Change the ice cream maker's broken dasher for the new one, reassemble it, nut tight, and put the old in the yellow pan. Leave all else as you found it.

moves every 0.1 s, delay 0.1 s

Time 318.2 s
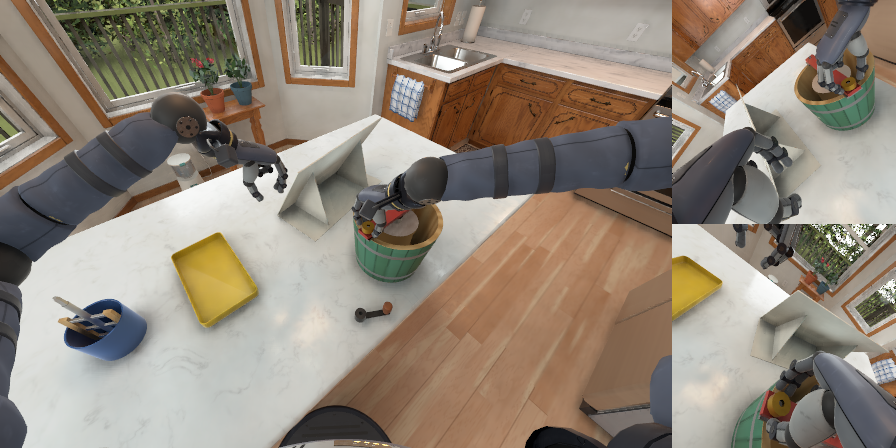C548 R514611351500600500447500585035t515522625i524572625m507572625r490540566l479539559e597533305 L456594362500600500426500433033t515477624i523429626m506429626r490460567l478461560e381567295 E498548

R498500500501554500500
R498500500501555499500e457499524
R499500500500555499500
R500500500499555499500e449499519
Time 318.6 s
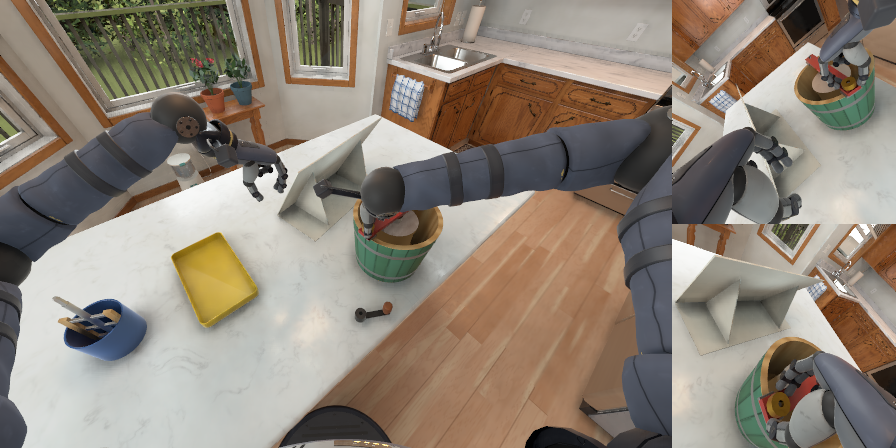C548 R514611352499600501529500596035t515522625i524572625m507572625r490540566l479539559e586538314 L456594362500600500426500433033t515477624i523429626m506429626r490460567l478461560e381567295 E498548

R500501500499556499500
R500500500499555499500e455498511
R500501498499548499500e460486505
R500499499500539499500e470488502
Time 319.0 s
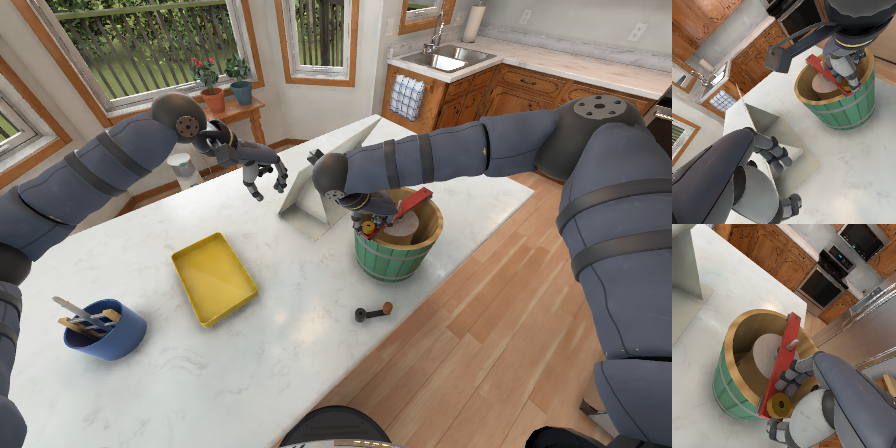C548 R514611351500600500589500545035t515522625i524572625m507572625r490540566l479539559e566539320 L456594362500600500426500433033t515477624i523429626m506429626r490460567l478461560e381567295 E498548

R499499499500523500500
R500499500500509500500
hold
hold
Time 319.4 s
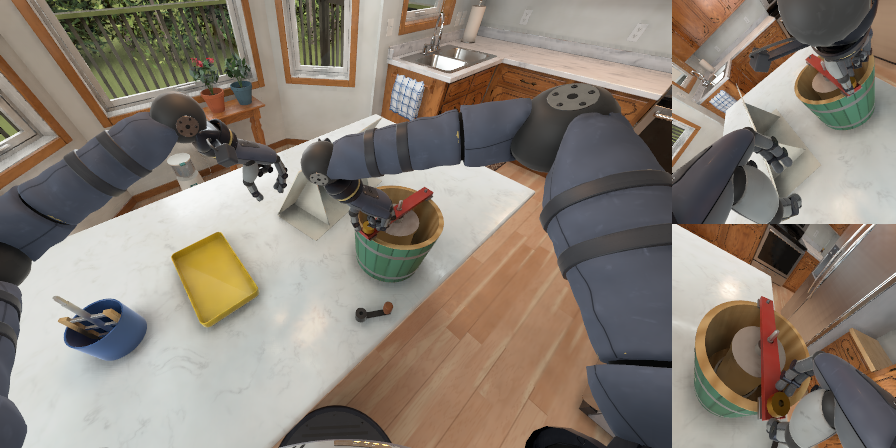C548 R514610352500600501599500517035t515522625i524572625m507572625r490540566l479539559e559536321 L456593362500600500426500433033t515477624i523429626m506429626r490460567l478461560e381567295 E498548

Rt500503500i500497500m500498500
R500500500499499500500t500506500i500495500m500495500
Ri500495500
R501500500500499500500t500502500i500495500m500495500
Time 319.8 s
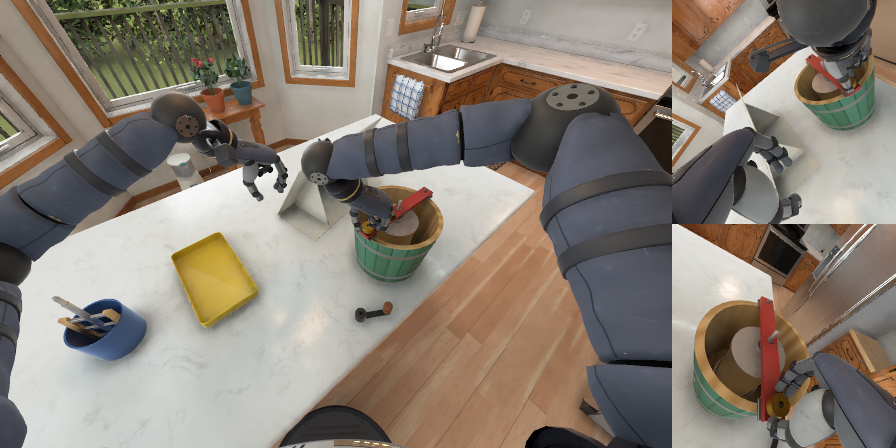C548 R514610352500600500598500518028t515525625i524568625m507569625r490540566l479539559e558536321 L456593362500600500426500433033t515477624i523429626m506429626r490460567l478461560e381567295 E498548

Rt500500499i500495500m500495500
R501500500500498500500i500495500m500495500
R500500500500496500500t501506499i500499500m500500499
R500500500500493500500t501513498i499498499m500499499r500501498l500500499
